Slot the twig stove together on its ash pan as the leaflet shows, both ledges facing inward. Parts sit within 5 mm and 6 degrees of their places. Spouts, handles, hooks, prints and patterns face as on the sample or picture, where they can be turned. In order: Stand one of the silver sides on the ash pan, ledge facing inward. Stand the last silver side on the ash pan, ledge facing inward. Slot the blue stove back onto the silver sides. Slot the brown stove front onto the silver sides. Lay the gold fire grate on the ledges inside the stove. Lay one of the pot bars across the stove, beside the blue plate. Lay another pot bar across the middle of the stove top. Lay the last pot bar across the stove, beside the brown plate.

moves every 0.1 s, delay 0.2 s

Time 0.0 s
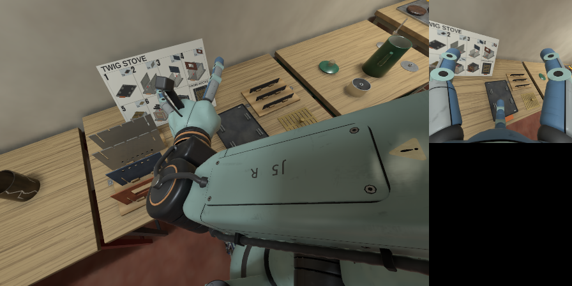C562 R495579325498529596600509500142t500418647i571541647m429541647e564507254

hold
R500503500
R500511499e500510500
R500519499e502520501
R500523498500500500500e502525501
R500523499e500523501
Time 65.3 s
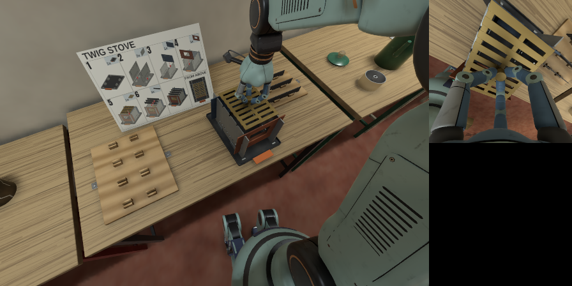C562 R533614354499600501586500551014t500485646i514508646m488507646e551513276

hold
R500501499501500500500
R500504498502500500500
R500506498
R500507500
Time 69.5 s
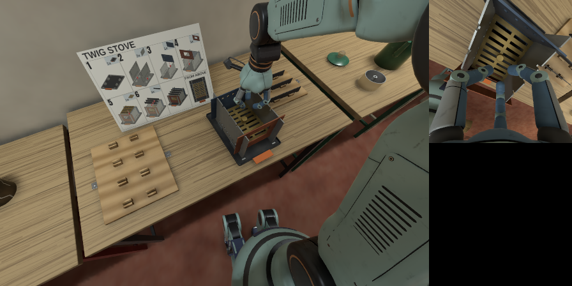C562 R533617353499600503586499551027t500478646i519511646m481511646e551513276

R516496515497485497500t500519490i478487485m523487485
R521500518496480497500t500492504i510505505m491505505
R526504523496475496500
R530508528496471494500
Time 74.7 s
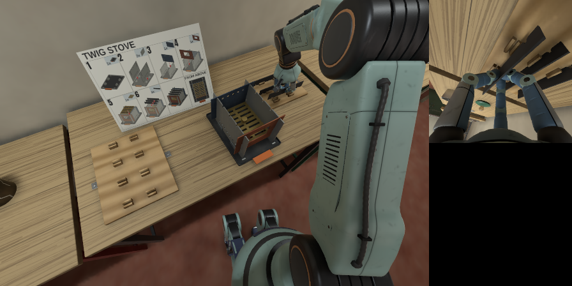C562 R580644395531594513455502589000t500492646i504504645m495504645e558540312

R484457491
R476453486
R468454481500499500500
R463458478
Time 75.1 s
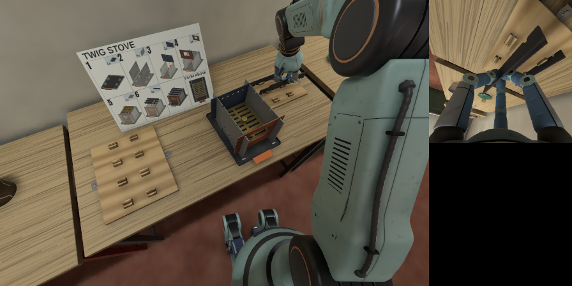C562 R575628392531594514454502589000t500492646i504504645m495504645e556533306

R458464476500499500500
R454469474500499500500
R452475472
R450482471499499500500
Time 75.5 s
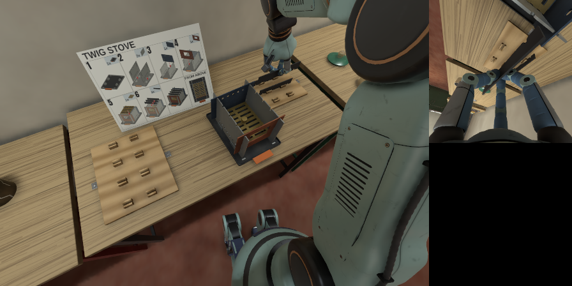C562 R558610382531594515453501588000t500492646i504504645m495504645e551523293

R449491471
R451502472500499501500
R461514478
R472524485
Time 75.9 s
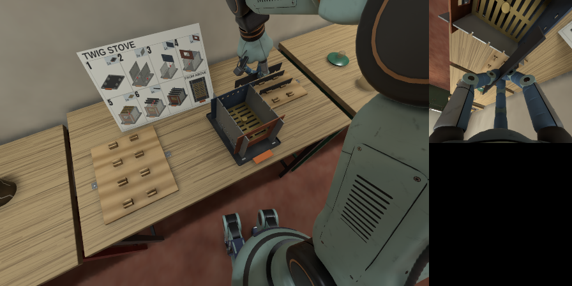C562 R537604370531594515452502588000t500492646i504504645m495504645e547517283

R485525492
R494521497500499500500
R499513499
R500507500
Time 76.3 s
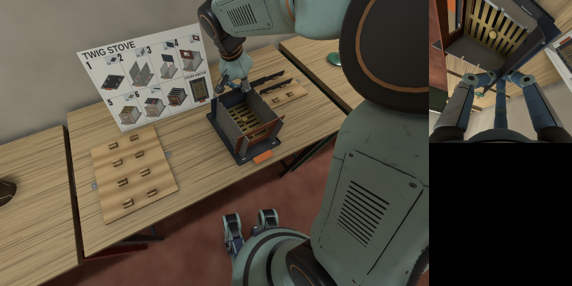C562 R527612364531594516451501587000t500492646i504504645m495504645e543517282

R500503500
hold
hold
R500502500499500501500
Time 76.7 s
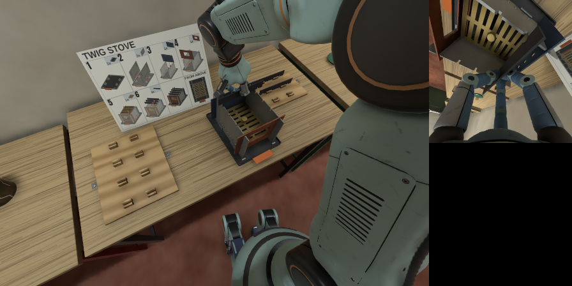C562 R526616364530594516451501587000t500492646i504504645m495504645e542518284

R499505500
R499506500
R499507500
R500507500
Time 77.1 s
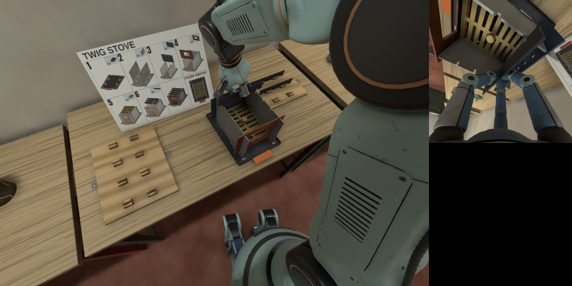C562 R526618364530594515451501587000t500492646i504504645m495504645e542518284

R500508500
R500508499
R500508500
R500507500
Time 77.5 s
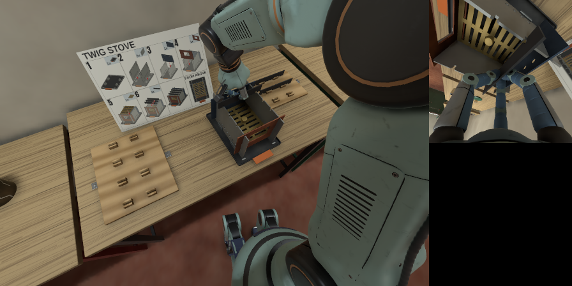C562 R526621363530594515451501587000t500492646i504504645m495504645e542519285

R500506500
R500504500
R500501500
hold
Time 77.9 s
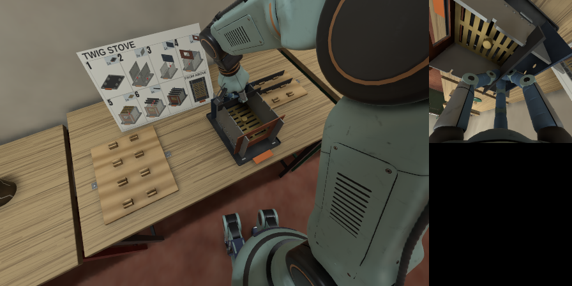C562 R526624364530594515451501587000t500492646i504504645m495504645e541520287

hold
Rt500516490i481488485m519489486
Rt500501500i499500500m501500500
Rt500498500i502501500m498501500
R500501500t500496500i503502500m497502500
Rt500493500i507503500m494502500
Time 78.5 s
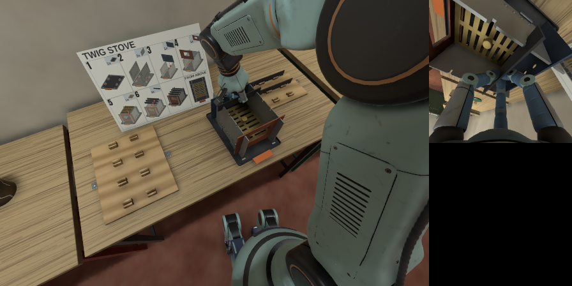C562 R526624364530594515451501587000t500491646i505505646m494505645e541520287

Rt500492500i507503500m494502501
Rt500496500i506502500m495502501
Rm497501501
Ri502500500
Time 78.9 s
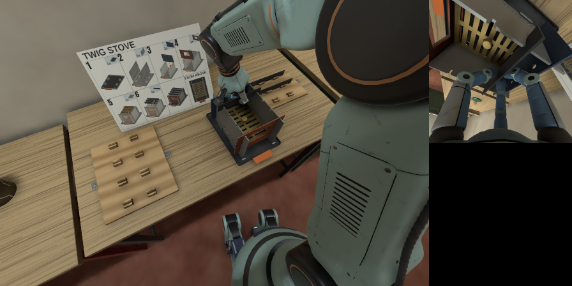C562 R526624363530594515451501587013t500483646i511508646m489507646e541520287

hold
Rm499501500
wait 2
R500494500t500497500i504502500m496502500
R500487500
R502480501
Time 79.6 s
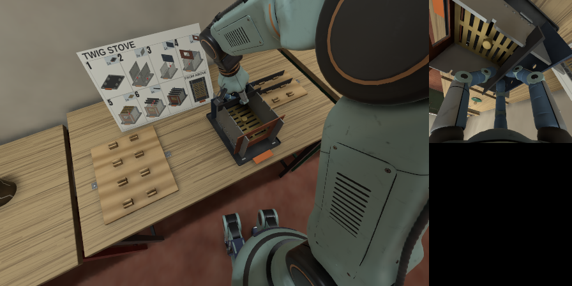C562 R526624363530594515451501587019t500482646i514509646m485509647e541520287

R505476504
R514479513
R525486524501501500500
R536495534
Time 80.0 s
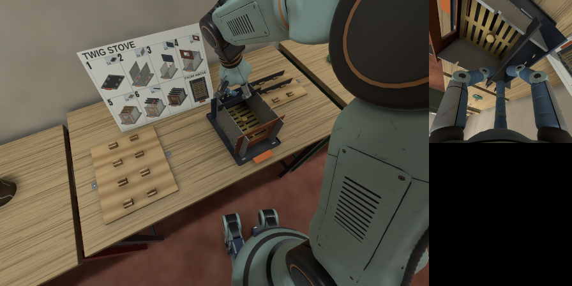C562 R527616364529594515450501587026t500479646i518510646m482511647e543518284

R543501540500501500500
R545508542500502500500
R545513542
R545518542501501499500
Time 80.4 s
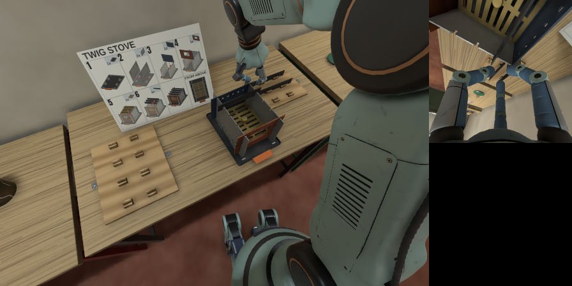C562 R539613376529594515451501587026t500479646i518511646m482511647e546521291

R543523540
R540530538501501499500
R537535534
R527537526501501500500
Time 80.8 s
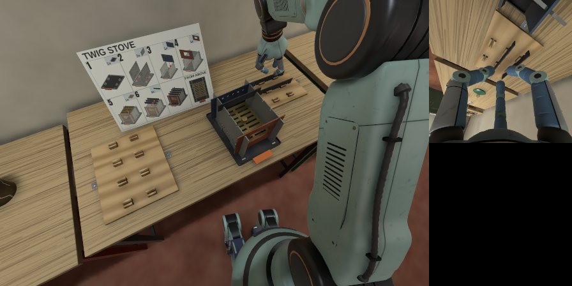C562 R561620396529594514454501589026t500479646i518511646m482511647e551532305

R518536517
R508527508
R503517502
R500508501
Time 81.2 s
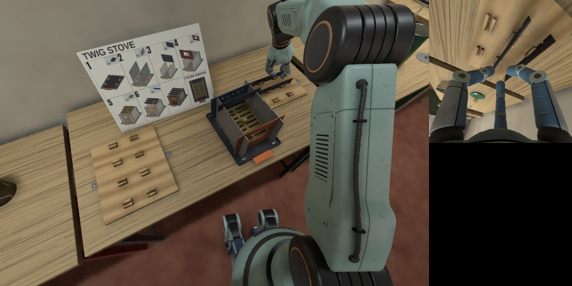C562 R573634407530595514455501589026t500479646i518511646m482511647e555546317

hold
hold
hold
R499506499t500504500i497498500m504498500
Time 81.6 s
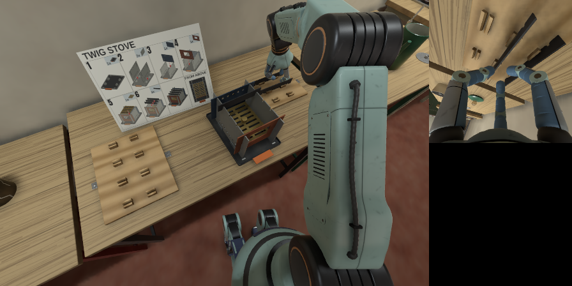C562 R574641409530594515455500589026t500479646i518511646m482511647e556548319

R499512499499500499500
R499519500i497498500
R500522500499500499500t500503499i496498499m505497498
R500519499t500510495i487493493m513492492
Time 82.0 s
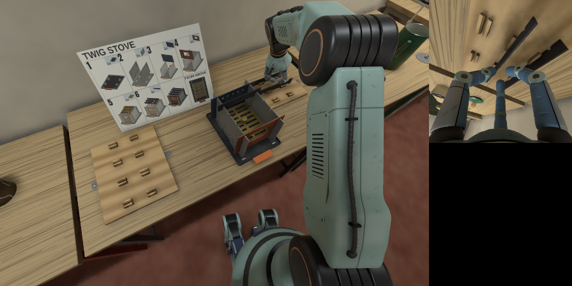C562 R574644408531594514455502589020t500483646i516509646m484509647e556550319

R500514500t500503499i496498498m504497498
R500508500t500506497i492495496m508495496
Rt500494503i507504505m492504505
Rt500494503i509504505m491505505
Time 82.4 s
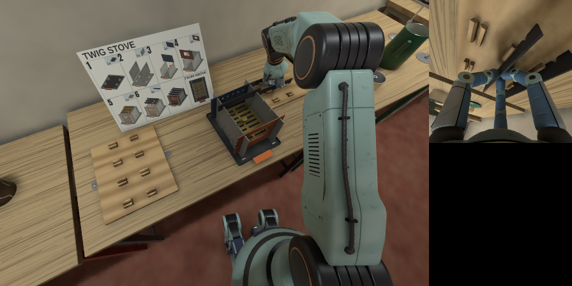C562 R574652408531594513455503589005t500488644i508505643m492505643e555553322

Ri503501504m492504504
Rt500498501i497498501m498501501
hold
Ri494497499
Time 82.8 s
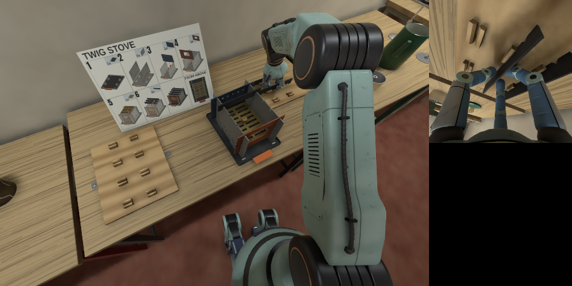C562 R574652408531594513455502589018t500483647i513508647m485509647e555554322

Ri494497499
hold
Rt500502499i499499499m502499499
Rt500514493i486491489m517490490
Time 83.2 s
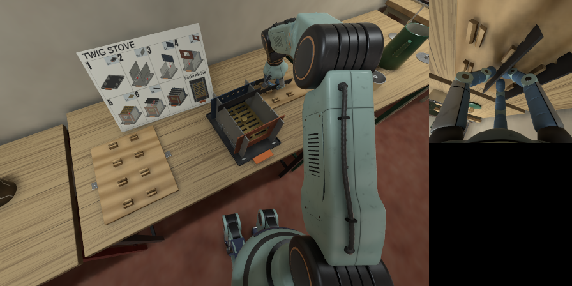C562 R574652408531594513455502589013t500482647i507505647m486508647e555554322

Rt500525486i473484476m530483478
Rt500529481i468481467m533481470
Rt500526482
R500497500
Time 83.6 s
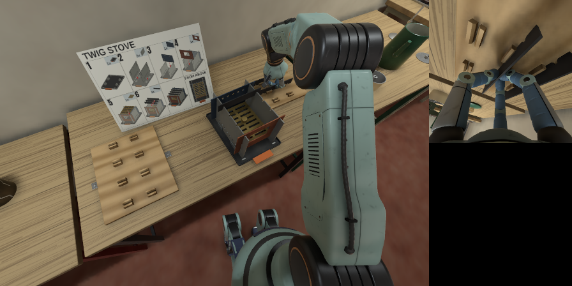C562 R574652408531594513455502589000t500489644i503503644m493503643e555554322

R500493500
R500488500
R500486500
R500487500
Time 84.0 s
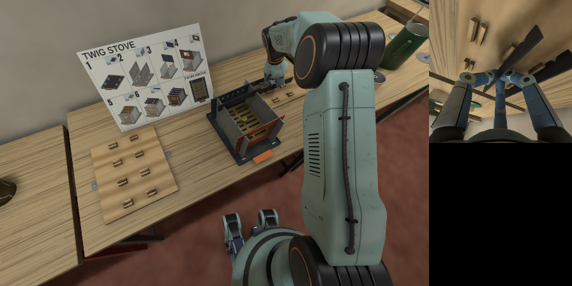C562 R574650408531594513455502589000t500490644i503503644m493503643e555553322

R500491500
R500496500
hold
hold
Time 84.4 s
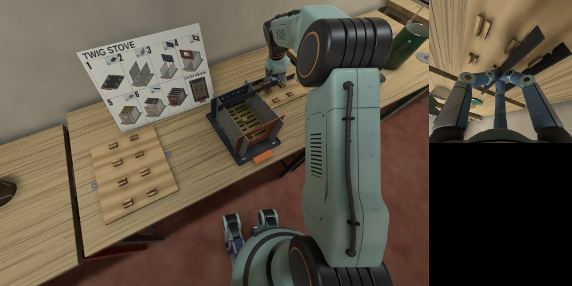C562 R574645408531594513455502589000t500490644i503503644m493503643e555551320

R500493500
R499486499
R498474497
R496463494
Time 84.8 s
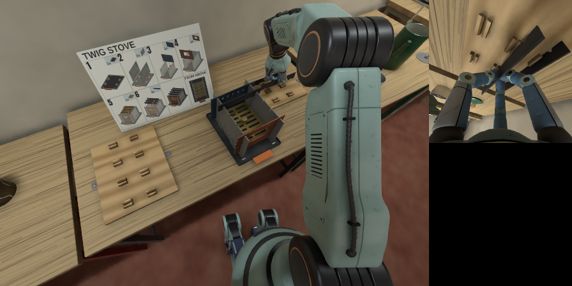C562 R574644408531594513455503589000t500490644i503503644m493503643e555551320

R490452488500499500500
R484448480
R478449472500499501500
R473456465500499501500
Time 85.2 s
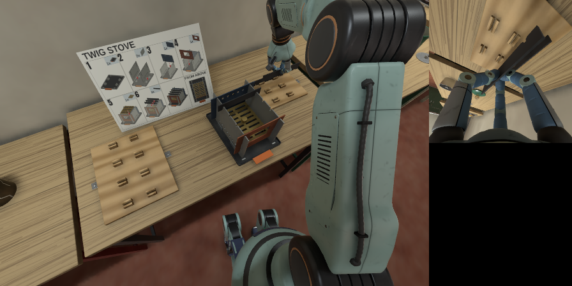C562 R572629406531594514454502589000t500490644i503503644m493503643e554542314

R468465459
R464473455500499500500
R463481453500499501500
R462489451500499501500
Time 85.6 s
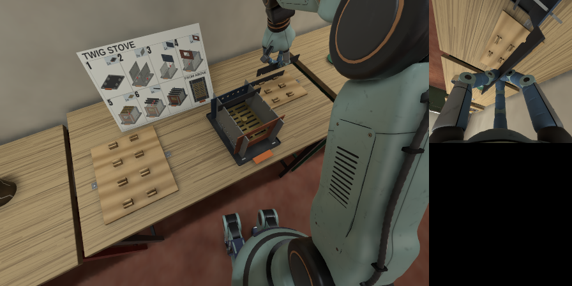C562 R558609389530594515453501588000t500490644i503503644m493503643e551526298

R461498450500499501500
R461505451500498501500
R466513457
R472519465499499501500
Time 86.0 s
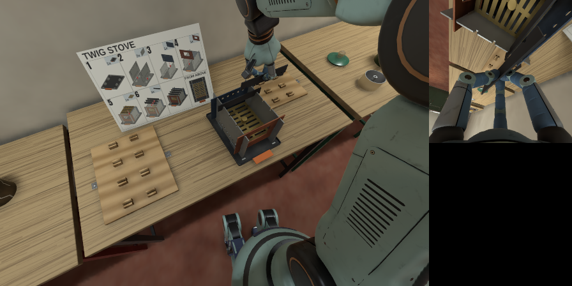C562 R542605367529594517451499587000t500490644i503503644m493503643e549515280

R482522478
R492520490
R497514497
R499508499
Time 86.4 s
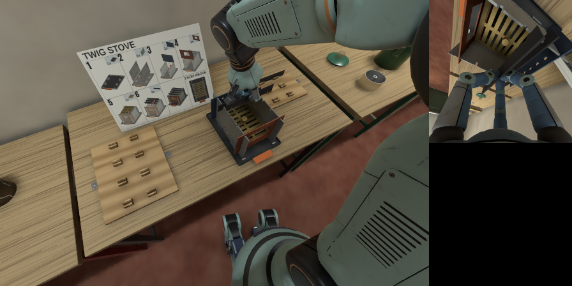C562 R532613354528594518449499586000t500490644i503503644m493503643e548513274

R500503500
hold
hold
R500502500
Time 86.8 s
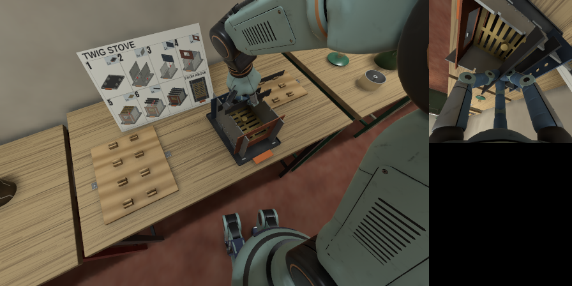C562 R531616354528594517449499586000t500490644i503503644m493503643e547513275

R500505500501499501500
R500507500
R500507500
R500507500
R500507500
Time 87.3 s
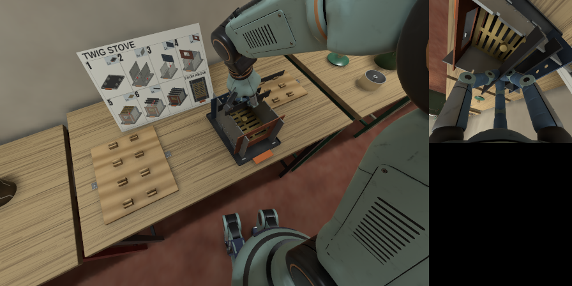C562 R531618354527595518449498586000t500490644i503503644m493503643e547513275

R500508500
R500508500
R500508500
R500507500
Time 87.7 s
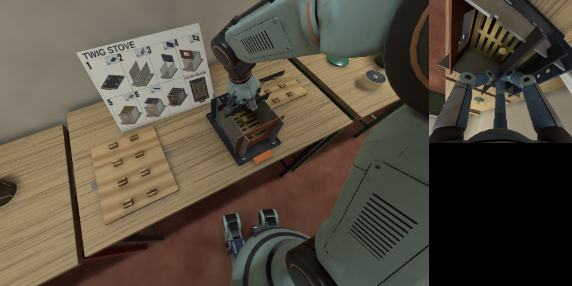C562 R531621354527595518449498586000t500490644i503503644m493503643e546514277

hold
hold
R500501500t500519488i475485478m524487481
Rt500507497i491494494m509495495
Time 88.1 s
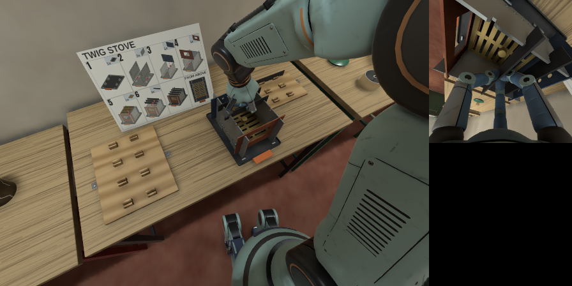C562 R531624354527595518449498586000t500490644i503503644m493503643e546515278

Rt500499500i501500500m499500500
Rt500497500i503501500m498501500
Rt500496500i504502500m496502500
Rt500492501i512506501m495503501
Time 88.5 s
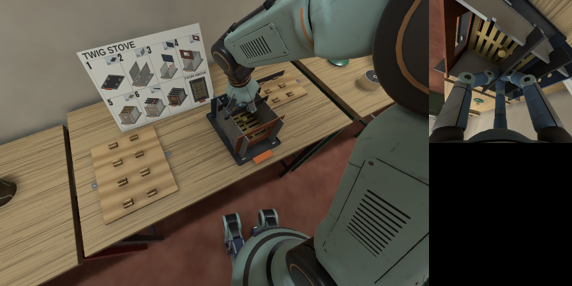C562 R531624354527595518449498586002t500488645i504504644m491504644e546515278

Rt500491502i514507502m494504502
Rt500496502i510504502
Rm497503501
Rm498502501
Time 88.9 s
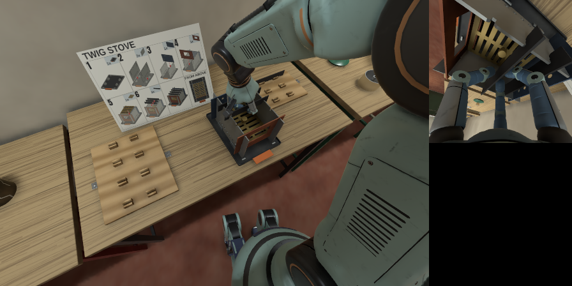C562 R531624354527595518449498586021t500480646i515510646m486508645e546515278

hold
hold
R500494500t500499500m498501500
R500488500
R500478501
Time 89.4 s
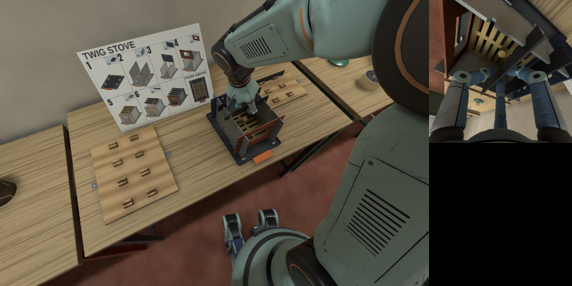C562 R531624354527595518449498586024t500480647i518510646m483510646e546515278

R502471504
R508473515
R515479527500501499500
R522490541500502499500
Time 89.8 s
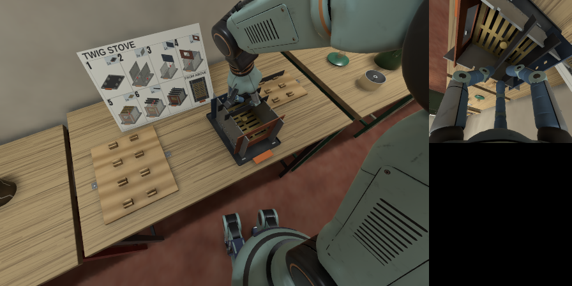C562 R532614356527595518449498586026t500479647i518510646m482511646e547513275

R526500550
R528509553500501499500
R528514553500501499500
R528518552501501499500
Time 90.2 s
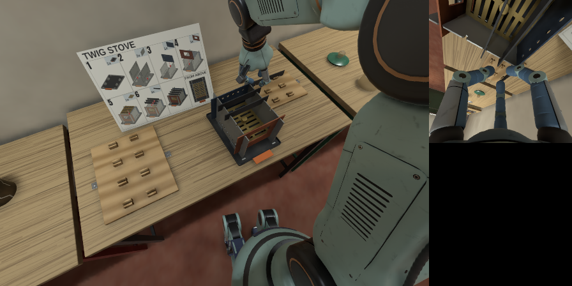C562 R542611374528595517450499587026t500479647i518510646m482511646e547517283

R528521552501502499500
R527524551
R526527549501501500500
R525530546
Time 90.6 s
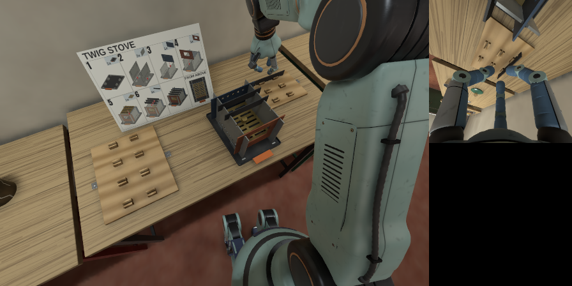C562 R554619397529595515453500588026t500479647i518510646m482511646e548530303

R523532543501501499500
R518532535
R513530526
R507522515
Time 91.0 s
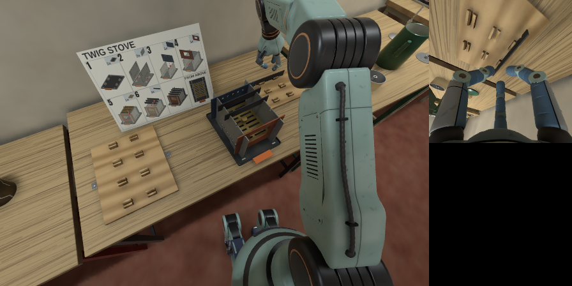C562 R564632416529594514454501589026t500479647i518510646m482511646e551551320

R503515507
R501507502501501500500
hold
hold
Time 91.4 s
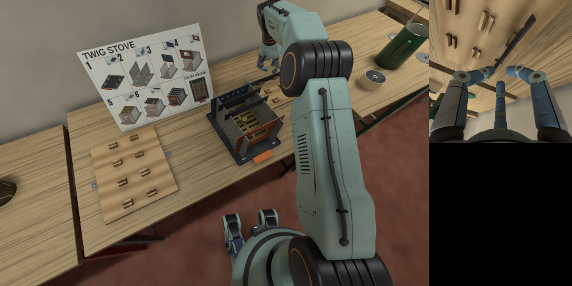C562 R567640422530594515454500589026t500479647i518510646m482511646e553564327

R500506500t500504500i497498500m504498500
R500512500499499499500
R500518500
R499520500499500499500t500507497i491495496m508495496
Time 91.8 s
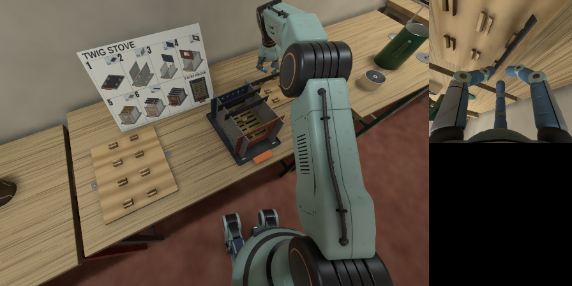C562 R567641422530594515455500589024t500480647i517510646m482510646e553564327

R500519500t500501500i499500500m500499500
R500514500m499500501
R500507500
hold
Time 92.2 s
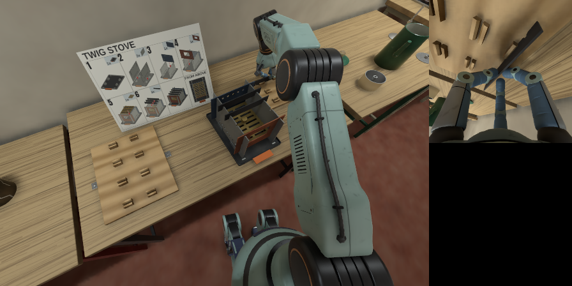C562 R567650422531594514455502589012t500486646i512507645m488507645e553569329

Rt500499500
Rt500505500i496498500m504498500
hold
Rt500505500i496498500m504498500
Rt500505500i496498500m504498500
